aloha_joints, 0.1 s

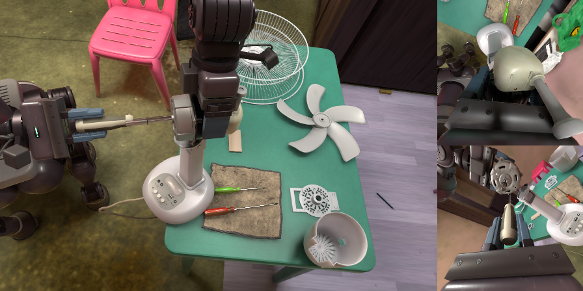R joints 58 2 -67 88 8 -15 86, 458 340 1023, 22 98 -5, 67 -18 -72, 25. L joints 65 102 -73 104 105 -59 92, 532 516 1053, 19 -12 -97, 96 -20 22, 74. Torso joints 247. Camera 788 368 1447, -42 30 -86, 43 90 10
[1.142, 1.784, -1.273, 1.811, 1.831, -1.029, 1.614, 0.79, 1.015, 0.034, -1.166, 1.539, 0.133, -0.264, 1.502, 0.27, 0.247]

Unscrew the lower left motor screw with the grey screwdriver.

[1.145, 1.782, -1.269, 1.813, 1.856, -1.041, 1.624, 0.69, 1.064, 0.042, -1.206, 1.523, 0.004, -0.251, 1.371, 0.00, 0.247]
